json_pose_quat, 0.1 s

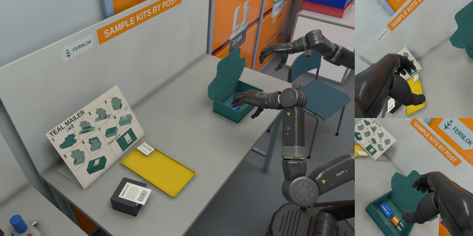R 493 -188 341, 36 8 -93, 91 19 37, 67, tips 15 6 124, 21 88 125, 4 88 125, -12 89 122, -27 90 109. L 494 185 342, 37 -8 -93, -91 19 -38, 67, tips 15 -6 125, 21 -88 125, 4 -88 126, -13 -88 122, -27 -89 109. Base. Camera 302 1132 1125, 35 -66 -66, -89 -45 -2
{"right": {"position": [0.493, -0.188, 0.341], "rotation": [0.116, 0.619, 0.762, 0.150], "gripper": 0.067, "thumb": [0.015, 0.006, 0.124], "index": [0.021, 0.088, 0.125], "middle": [0.004, 0.088, 0.125], "ring": [-0.012, 0.089, 0.122], "little": [-0.027, 0.090, 0.109]}, "left": {"position": [0.494, 0.185, 0.342], "rotation": [0.120, -0.617, 0.763, -0.150], "gripper": 0.067, "thumb": [0.015, -0.006, 0.125], "index": [0.021, -0.088, 0.125], "middle": [0.004, -0.088, 0.126], "ring": [-0.013, -0.088, 0.122], "little": [-0.027, -0.089, 0.109]}, "base": [0.000, 0.000, 0.000]}

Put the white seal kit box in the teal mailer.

{"right": {"position": [0.495, -0.188, 0.340], "rotation": [0.115, 0.620, 0.762, 0.150], "index": [0.021, 0.087, 0.125]}, "left": {"position": [0.496, 0.184, 0.341], "gripper": 0.068, "middle": [0.004, -0.087, 0.126], "ring": [-0.013, -0.089, 0.122], "little": [-0.027, -0.091, 0.109]}, "base": [0.056, 0.001, 0.008]}
